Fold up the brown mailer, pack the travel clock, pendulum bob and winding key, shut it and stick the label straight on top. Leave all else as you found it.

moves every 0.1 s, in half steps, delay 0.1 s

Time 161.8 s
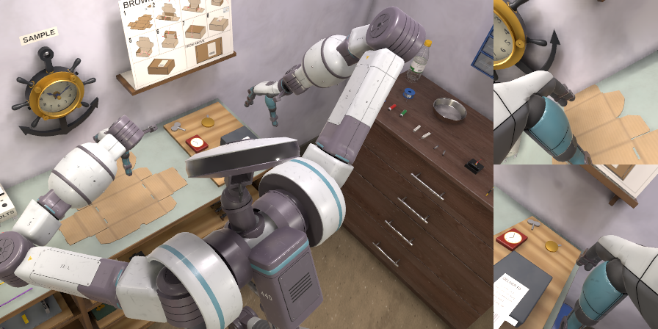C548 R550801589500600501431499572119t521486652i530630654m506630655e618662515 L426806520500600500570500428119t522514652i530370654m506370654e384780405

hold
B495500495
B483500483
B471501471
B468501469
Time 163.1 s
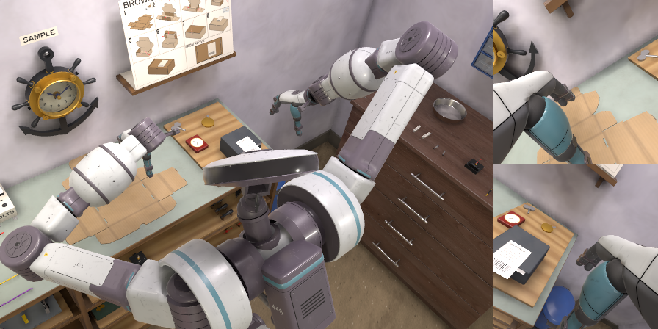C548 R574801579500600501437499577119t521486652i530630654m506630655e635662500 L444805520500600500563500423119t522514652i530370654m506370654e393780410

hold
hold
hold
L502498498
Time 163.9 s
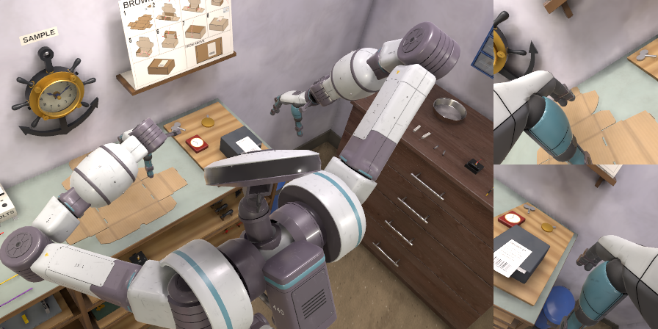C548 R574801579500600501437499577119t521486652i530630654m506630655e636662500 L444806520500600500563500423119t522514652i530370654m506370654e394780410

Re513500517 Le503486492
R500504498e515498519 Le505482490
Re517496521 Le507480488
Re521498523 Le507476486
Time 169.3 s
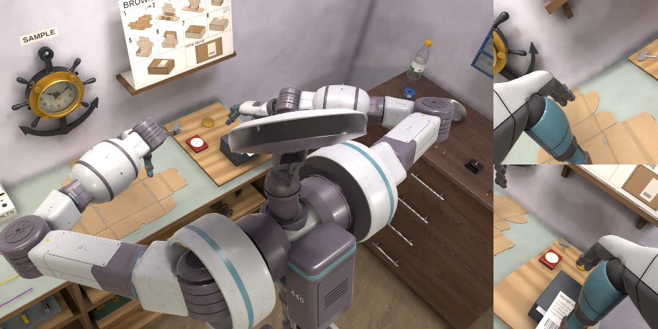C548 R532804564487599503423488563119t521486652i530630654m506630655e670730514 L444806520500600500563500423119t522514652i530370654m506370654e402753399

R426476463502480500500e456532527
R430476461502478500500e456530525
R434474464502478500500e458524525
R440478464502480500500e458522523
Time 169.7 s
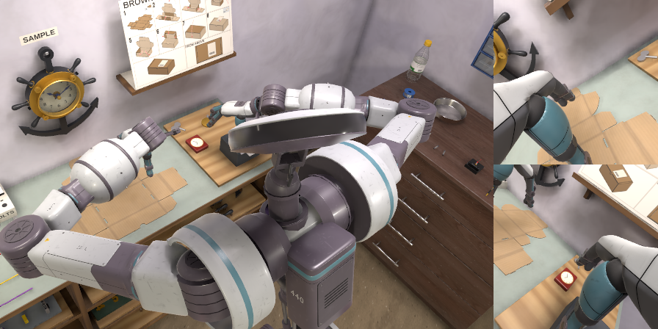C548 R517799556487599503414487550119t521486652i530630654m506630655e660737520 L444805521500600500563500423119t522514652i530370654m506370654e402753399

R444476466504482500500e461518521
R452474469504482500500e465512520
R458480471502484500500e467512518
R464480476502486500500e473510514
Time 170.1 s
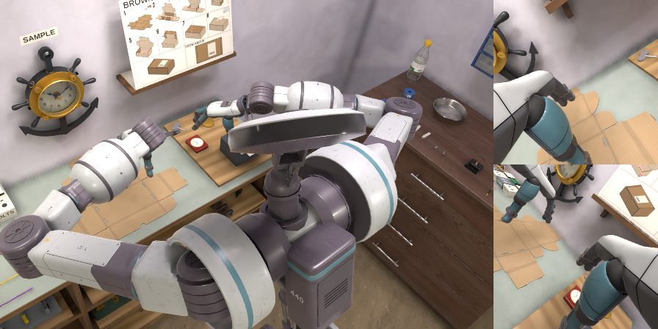C548 R505794549487599503408487537119t521486652i530630654m506630655e652741525 L444806520501600500563500423119t522514652i530370654m506370654e402753399

R469482478502488500500e475504512
R477488482502490500500e479502511
R483490487502494500500
R489494491502496500500
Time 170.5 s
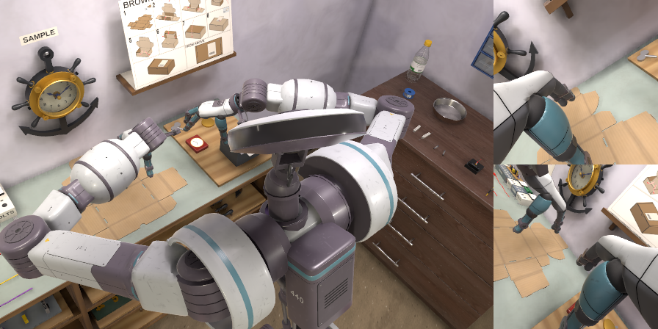C548 R499791545487599504405486529119t521486652i530630654m506630655e646743528 L444806520500600500563500423119t522514652i530370654m506370654e402753399

R494496496
hold
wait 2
Rt502501500i500501500
Rt529519503i501512495m500506499
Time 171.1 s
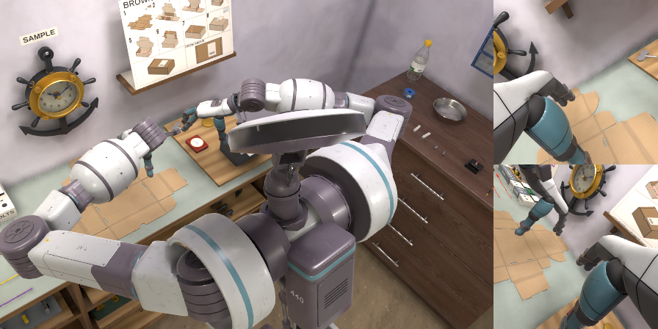C548 R498790544487599504405486528119t521486652i530630654m506630655e645743529 L444806520500600500563500423119t522514652i530370654m506370654e402754399

Rt564554493i503523488m500521496
Rt572589470i506540474m500540487
Rt538607447i507537471m501548476
Rt489593446i505527475m501531481
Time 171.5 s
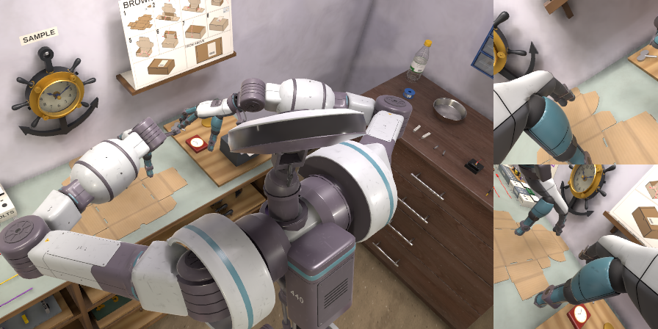C548 R498790544487599504405486528097t585534646i533651643m506653650e645743529 L444806520500600500563500423119t522514652i530370654m506370654e402754399

Ri502510489
Rt482519490i501503496m500507492
Rt496498504i501494506m500488509
Rt494488515i502482515m500431526
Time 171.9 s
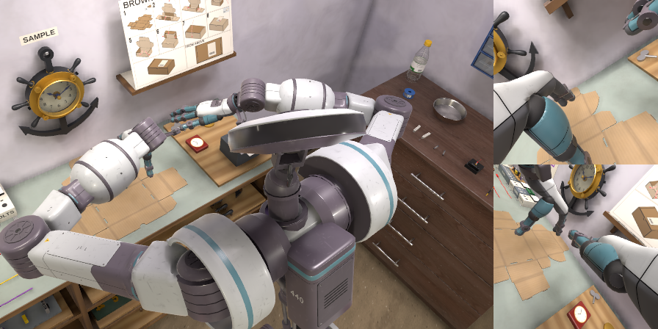C548 R498790544487599504405486528034t578625593i537674624m506685630e645743529 L444806520500600500563500423119t522514652i530370654m506370654e402754399

Rt484482519i503477517m501376497
Rt471478517i503479514m501384446
Rt473485510i502486507m497437427
Rt483492503i501494502m499485456
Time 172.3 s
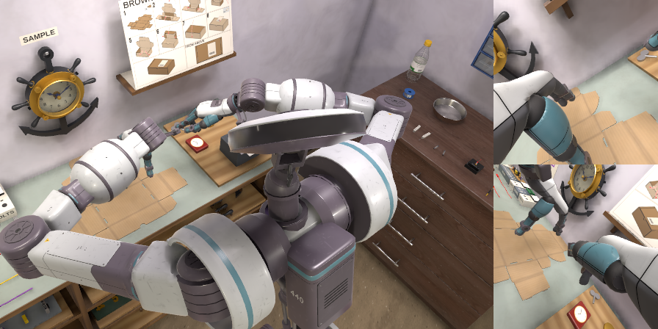C548 R498790544487599504405486528000t561607614i540646646m508564629e645743529 L444806520500600500563500423119t522514652i530370654m506370654e402754399

Rt495496501i500497500m501500484
Rt499499498i500500499m500501494
R496504498t500499499 L494502494
R486514497t500498499i501503498 L475504476498500498500
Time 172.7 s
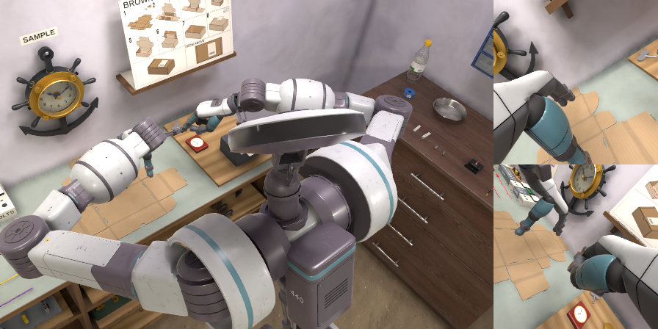C548 R498790544487599504405486528000t545598618i540634652m507550582e645743529 L444806520500600500563500423119t522514652i530370654m506370654e402754399

R476528496t500498500i501503498 L453510455496502498500
R464540496 L430514433494502496500e471484418
R454550495 L417518420494504496500e468478402
R448556493500498500500 L411516416494504494500e473476394
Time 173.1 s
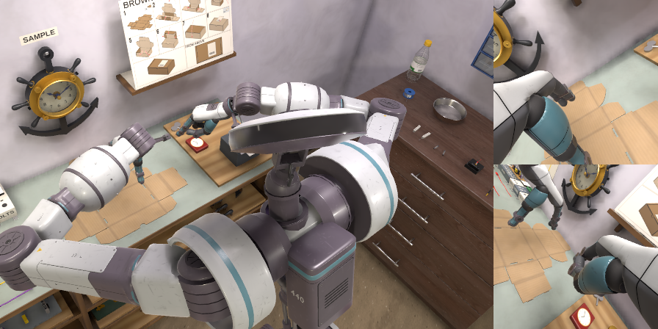C548 R494795543487599504405486528000t545596618i540631653m507550580e640747530 L436808512502600497563497422119t522514652i530370654m506370654e398752389

R446562492 L411520414492504493500e479478394
R446562494 L409516414492502495500e483474397
R448562495 L411518414492502495500e488474403
R452554495 L413516418494502494500e492474407
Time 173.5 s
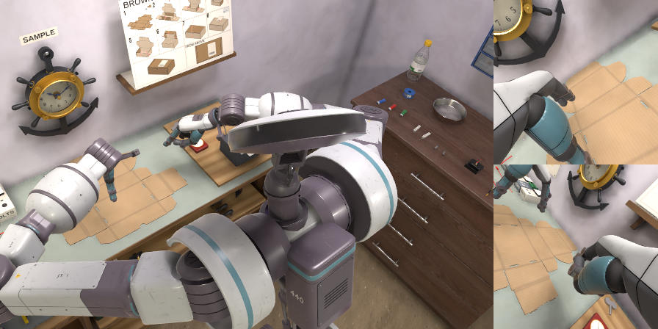C548 R482808542487599503405487527000t545595618i540631653m507550580e629757531 L417812494505600493560491421119t522514652i530370654m506370654e393747367

R458544495 L421514425494504494500e497474420
R470536496 L438514440494502496500e500482440
R480520499 L457508459e500486462
R492512499 L479504481498500500500
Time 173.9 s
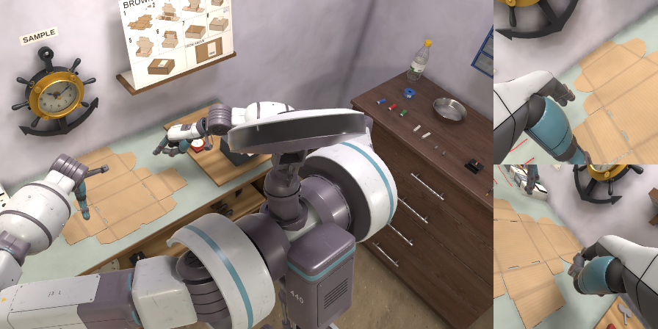C548 R473818541487599503405486527000t545595618i540631653m507550580e620764530 L400815478509599488558485420119t522514652i530370654m506370654e392742350

hold
hold
hold
R500526500 L502526498
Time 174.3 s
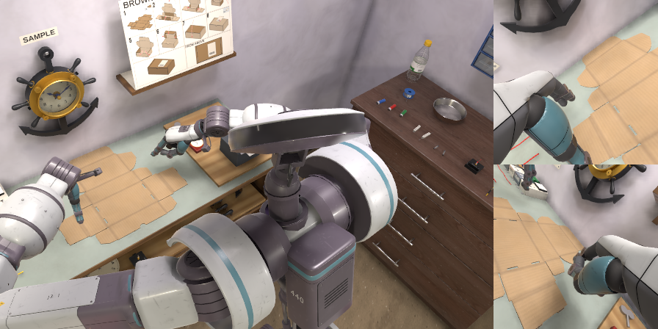C548 R472819541487599504405486527000t545595618i540631653m507550580e619765530 L398815475509599488558485420119t522514652i530370654m506370654e392741347

R500552502 L502550498
R502574502 L502570496
R500570504 L502566500
R502562500e497518490 L502556498
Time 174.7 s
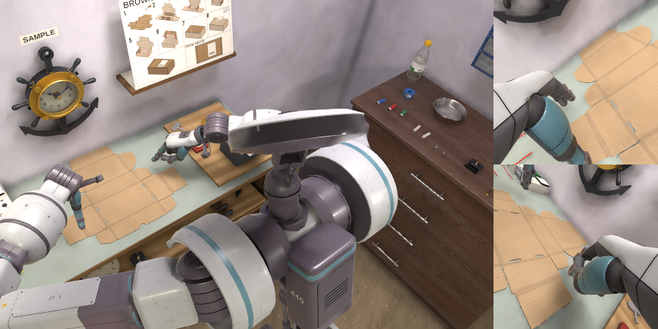C548 R473828542487599504405486527000t545595618i540631653m507550580e619769528 L398824475509599487558484420119t522514652i530370654m506370654e393745348

R500544500 L502540498
R500532500 L500530498
R502528498 L502530498
R502518500 L500518500
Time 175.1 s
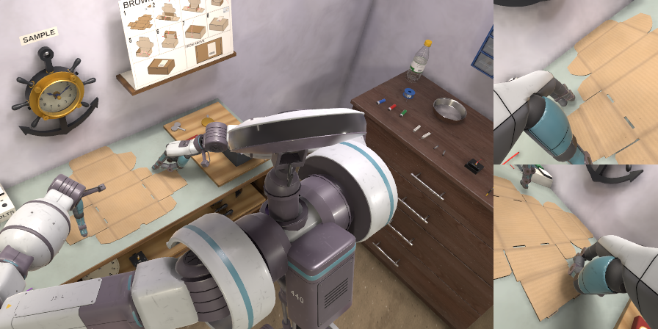C548 R473839542487599504405486527000t545595618i540631653m507550580e618773526 L398833475509599487558484420119t522514652i530370654m506370654e394749348

hold
Ri500505497
Ri500506496
Ri500506496
R498502498i500506495 L500502498
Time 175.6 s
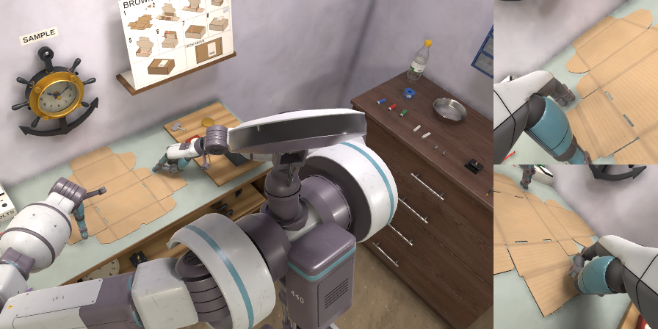C548 R473841542486599504405486527000t545595618i540631653m507550580e618773525 L398836475509599487558485420119t522514652i530370654m506370654e395750349

R498502494i501506495 L502504496
R501502492i501505494 L504504494
R501500492i501502498 L507504492
R503502488i500499501 L509504489
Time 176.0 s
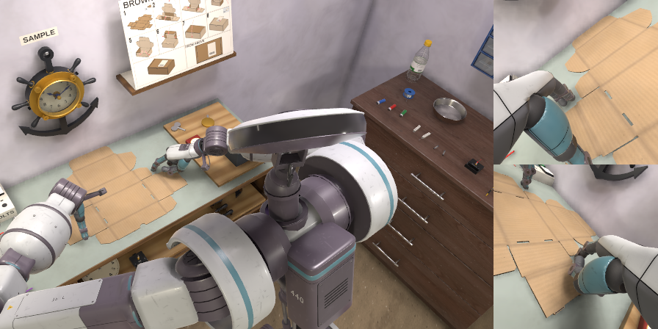C548 R473841541486599504405486527000t545595617i540637648m507550580e618774525 L399836474509599488558485420119t522514652i530370654m506369654e395750348

R505504480i499496503 L513502483
R516504469i500498502 L524502472m500502501
R527502460i500498501 L533500462m500503501
R535504456 L539500454
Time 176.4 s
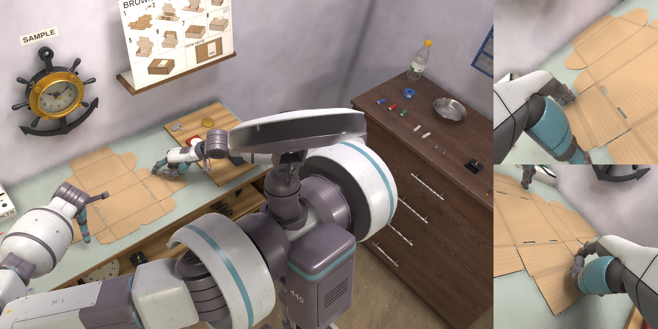C548 R474842537486599504405486527000t545595617i540637649m507550580e620775524 L401836471508599488558485420119t522514652i530370654m506368654e395750345

R537504454 L539498452
R535508456i500498501 L537496456m500502500
R528510464 L530496464
R517508479i501496502 L517500479m500500499
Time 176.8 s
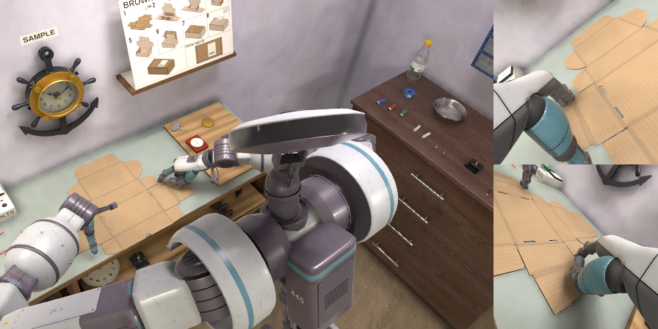C548 R481842527486599504405485527000t545595617i540638648m507550580e628776520 L409836461508599488558485420119t522514652i530370654m506370655e396749336

L505500492m500499500
R502506498i501493503
hold
R500502500i500493503 L500498502
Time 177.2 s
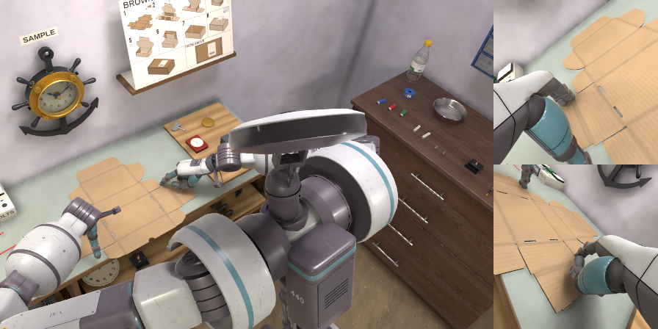C548 R483843525485599504405485528000t545595617i540639648m507550580e630776519 L412835458509599488558485420119t522514652i530370654m506370655e396748334

R498484502i500492503 L500486502
R492464505500494496500 L500470504
R475462512500476498500 L511460509508502505500
R459474517498458502500i500503499 L529460512513502509500
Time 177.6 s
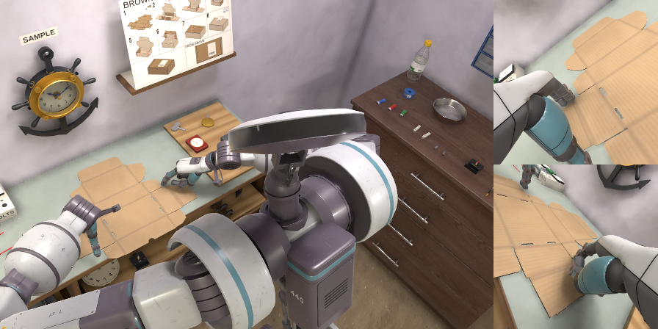C548 R483839525486599504405486526000t545595617i540632651m507550580e629775521 L412832458509599488558485420119t522514652i530370654m506370655e396748334

R449486521498450504500 L547472511521504513500
R445492520498448504500i500504498 L559482514527504518500e507514486
R443496518498448504500i500502499 L565488510529506518500
R441494518498450504500 L569488511529506518500
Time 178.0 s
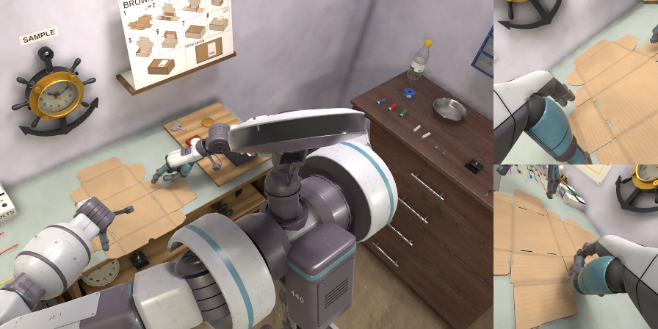C548 R473835528484599498402484493000t545595617i540635650m507550580e619765530 L420826462499600502557502418119t522514652i530370654m506370655e397749331

R435494516498450504500 L569488511529506520500
R431496512498448504500 L573490511531506520500
R431506506498452504500 L574492509531506520500
R438522498500462504500 L574492507531506520500
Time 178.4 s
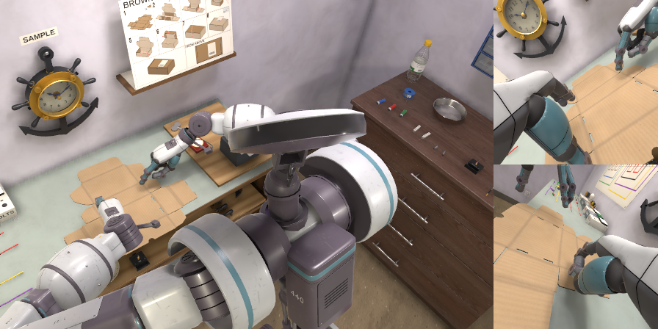C548 R460834531483598491411481458000t545595617i540636650m507550580e599766533 L435823465486596523551527418119t522514652i530370654m506370655e400757330

R460534495500478502500 L572494505531506518500e526554502
R484534497500492500500 L570494505529506518500e526552506
R498532500 L558496504523504516500e526544506
R502530500502500500500 L544498503517502511500e522536503
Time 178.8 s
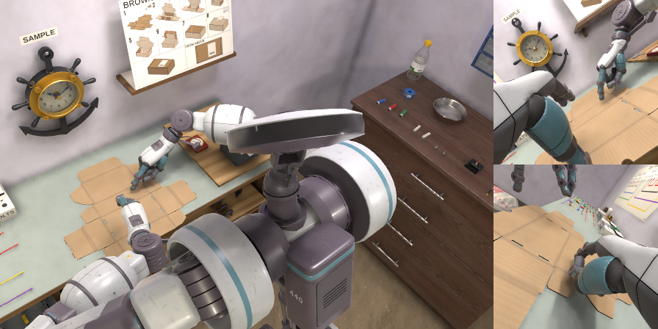C548 R451840531484598487421479442000t545595617i540636650m507550580e585772531 L449820467475586544543551425119t522514652i530370654m506370655e406768330

R500522500 L524500502510502507500
hold
hold
Ri499497501
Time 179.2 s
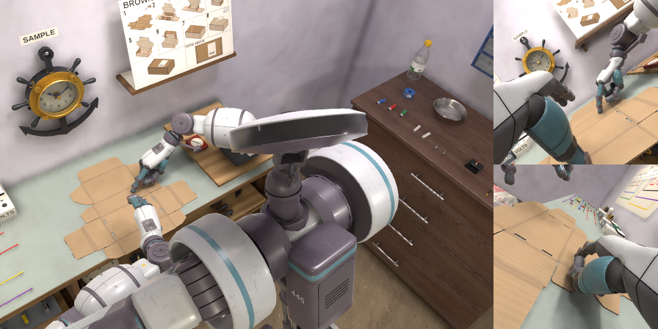C548 R451843531483598487422478442000t545595617i540638649m507550580e584773529 L455819467471581552538559429119t522514652i530370654m506370655e409773331

hold
Ri499497501 L498502502
L496502502
hold
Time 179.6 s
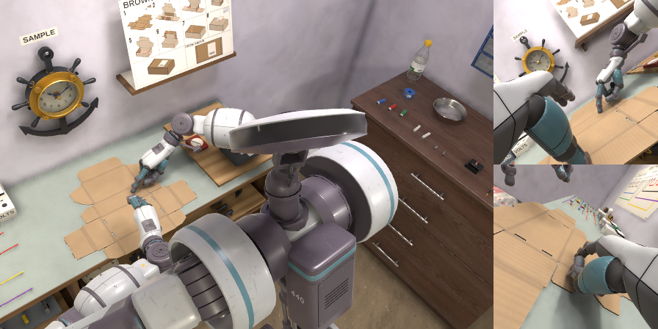C548 R451843531482597486422477442000t545595617i540637649m507550580e584774529 L455820467471581552539559429119t522514652i530370654m506370655e409773330

Ri500497502
Ri500496502
hold
R500510500
R500514500i499496501
R500516498
hold
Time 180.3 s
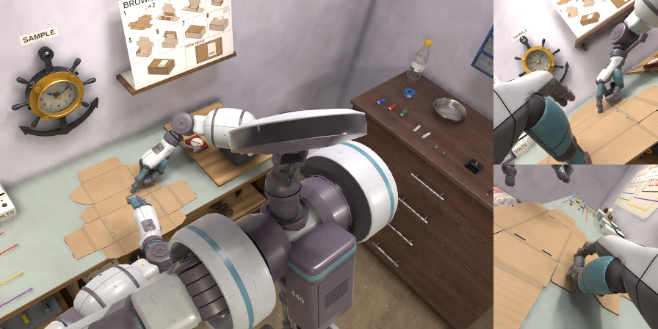C548 R451844531482597486422477442000t545595617i541637649m507550580e584774529 L454820467471581552539559429119t522514652i530370654m506370655e409773330

R500514498i499495502
hold
Ri499494503
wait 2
R498516498i499493503 L498524500510502505500
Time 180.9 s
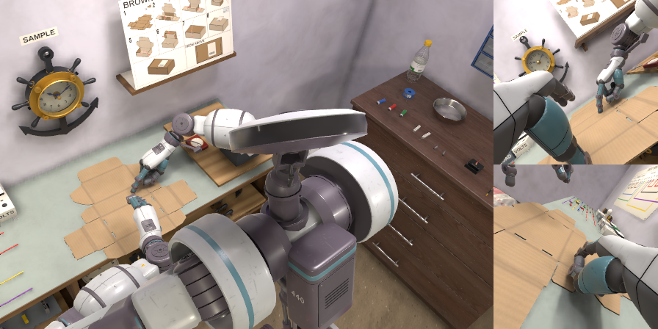C548 R451844531481597485422476442000t545595617i540637649m507550580e584774529 L455820467471581552539559429119t522514652i530370654m506370655e409773330

R498518498 L498550498517504509500
R500518498 L498570502519504509500
R500518498 L491564509516502507500e520530501
L485528519510502505500e503512510
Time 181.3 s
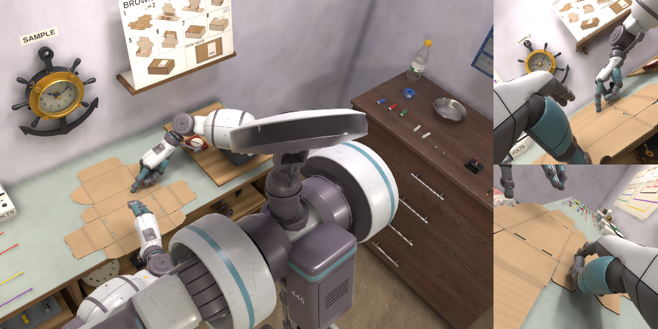C548 R451844531481597485422476442000t545595617i540637649m507550580e584775529 L454828467469574560534567434119t522514652i530370654m506370655e413777328

L478482525e491494511
R498518498 L482450523500500500500e484482507
L485432517e482476507
Ri499493502 L485428519t501494502e482474507
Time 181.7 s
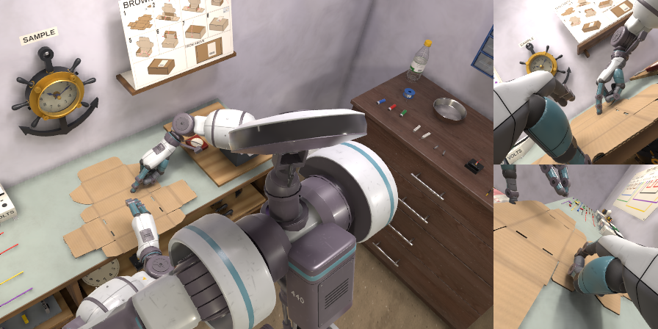C548 R451844531480597485422475442000t545595617i540638649m507550580e584775529 L451827471468571563532571437119t521519650i530370654m506370655e412777330

R500520498i499493502 L480432525t501492503e481476511
Ri499492502 L476434530t501491503e481478515
R500520498 L474436534t501490504e481478519
R500520498i500491503 L469440540500500500500t501490503
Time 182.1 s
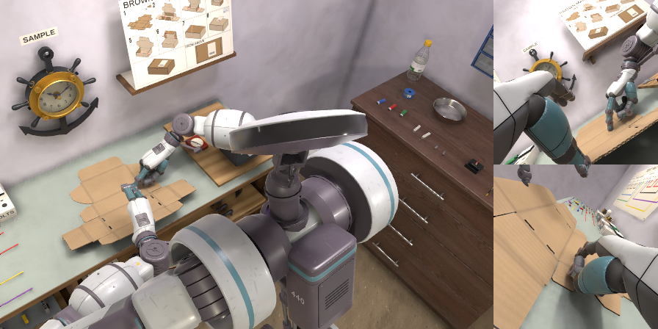C548 R451844531480597485422475442000t545595617i540638649m507550580e584775529 L448812475468571562533570437119t521518650i530370654m506370655e408772331

Ri500490504 L465444546498500498500t501492503
L461450552494500498500
L456456555494500498500e477474541
R500520498i500489504 L456460555496500498500e479476541
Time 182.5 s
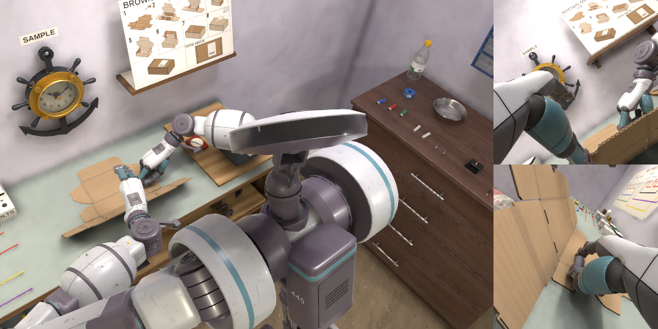C548 R451844531480597485422475443000t545595617i540638649m507550580e584775529 L442801484469573561533568435119t522510653i530370654m506370655e404767337

L458466553t500499500e484482535
Ri499488504 L463472548t500501500e488488531
L467478540e492490524
Ri499488505 L487494513t499501500e499498508
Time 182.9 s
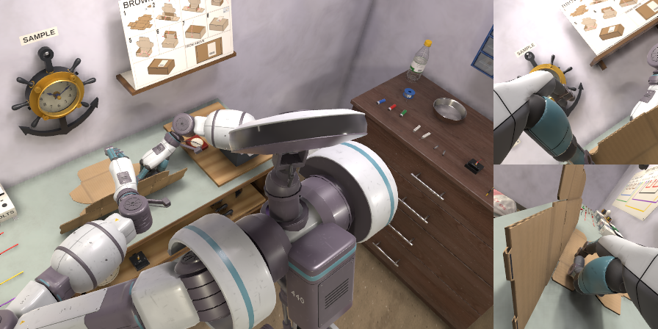C548 R451844531480597484422475443000t545595617i540638649m507550580e584775529 L433793495469575559534567434119t522511653i530370654m506370655e400763345

Ri499488505 L511510485t499500500e505504488
Ri499487505 L535530454t499500500e510514471
L552540437498500498500t499500500e515518461
Ri499488504 L563552428492500495500e516520463
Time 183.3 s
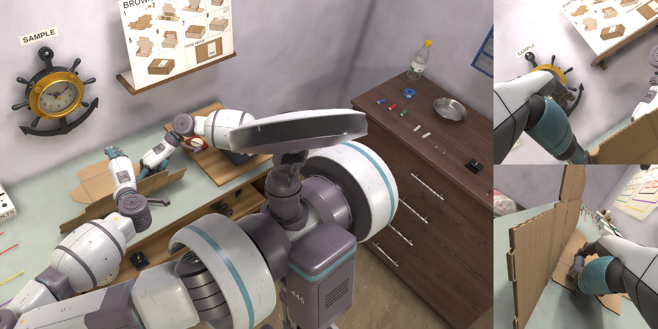C548 R451844531480597484422474443000t545595617i540637649m507550580e584775529 L435794493469574559534567434119t522513652i530370654m506370655e401764344

L569558430486500493500e518522471
L574566437483500491500e519526483
L572566447481500489500t500501500e518530495
L560558464483500491500e516528507
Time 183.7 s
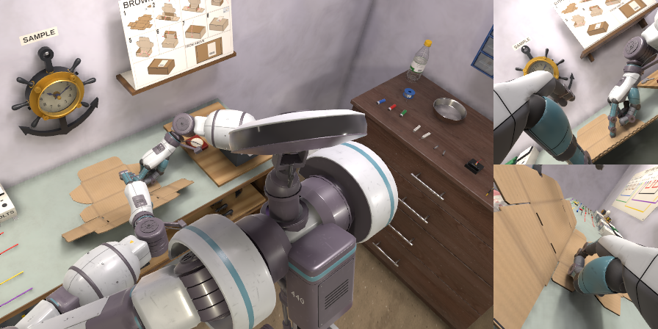C548 R450844531480597484422474443000t545595617i540637650m507550580e584775529 L450806477473580553537560429119t521513652i530370654m506370655e404768337

R502520498 L543544481484500493500
L520522493490500495500
Ri500488503 L506510498
hold
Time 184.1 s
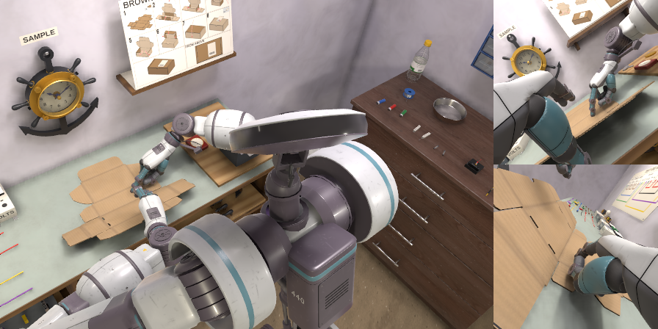C548 R451844531480597484422475443000t545595617i540637650m507550580e584775529 L460816471477586545540550423119t521514652i530370654m506370655e407773339

Ri500487503
hold
Ri499487504
R502520500i499486505 L500502504
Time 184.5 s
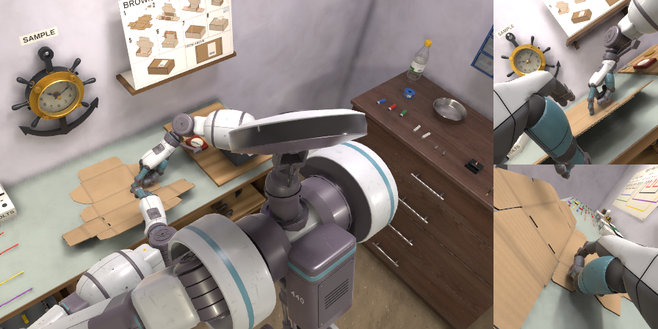C548 R450844531480597485422475443000t545595617i540636649m507550580e584775529 L460816471477587544540550423119t521514652i530370654m506370655e407773339

Ri499485505
Ri499485505 L498502504
Ri499486505
hold
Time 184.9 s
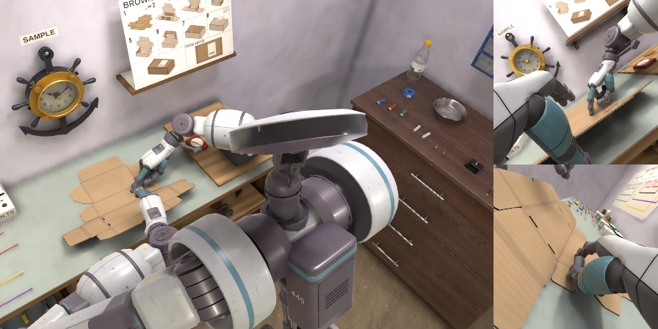C548 R450844531480597485422475443000t545595617i540636649m507550580e584775529 L460816472477587544540550423119t521514652i530370654m506370655e407773339

hold
R502508498
R502496498
R502484500i499487504
R506470502
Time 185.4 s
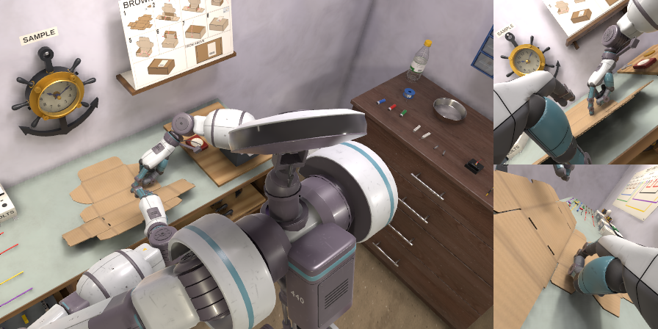C548 R450843530481597485422476443000t545595617i540633651m507550580e584774529 L460816472477587544540550423119t521514652i530370654m506370655e407774339

R520452501i499495501
R542440501502500498500i500506498e549462521
R578452499500502498500i501511497e583464519
R606472497i501511497e608472509
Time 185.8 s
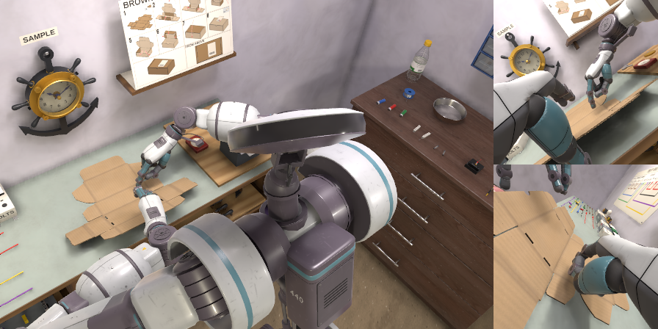C548 R455834531483598488421479442000t545595617i539625653m507550580e590769532 L459816472477587545540550423119t521514652i530370654m506370655e407773339

R611498491498502500500i501507498e608484497
R593514486498502500500
R564538478i500501499
R534548474
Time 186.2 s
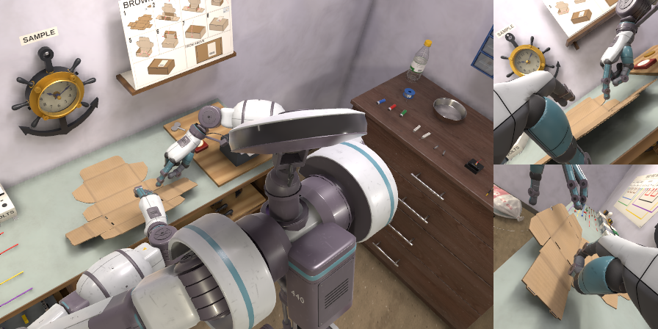C548 R476831529483598488420479443000t545595617i540636650m507550580e612764532 L460816472477587545540550423119t521514652i530370654m506370655e407773339

R515548479
R509540489
R507536492
R504532494
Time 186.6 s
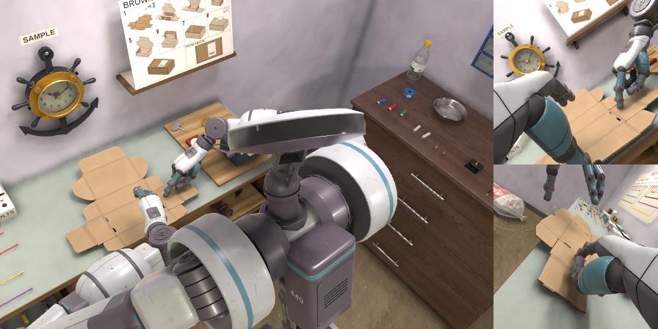C548 R481840525484598488420480443000t545595617i540636650m507550580e616768530 L459816472477587544540550423119t521514652i530370654m506370655e407773339

R502520496
R502512498
hold
Ri500497501
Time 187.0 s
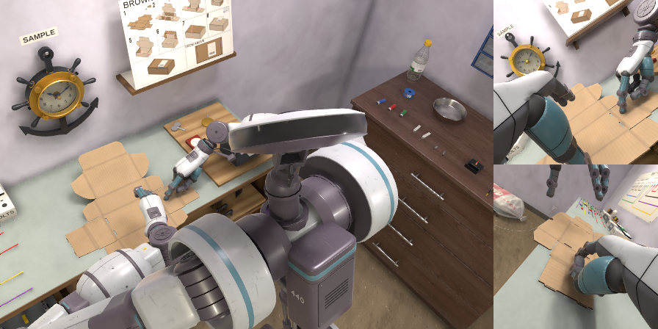C548 R481844524483598487420478444000t545595617i540638649m507550580e616770529 L460816472477587544540550423119t521514652i530370654m506370655e407773339

Ri500497502
R500514496i500496502 L500500500
R500518496
R498522496
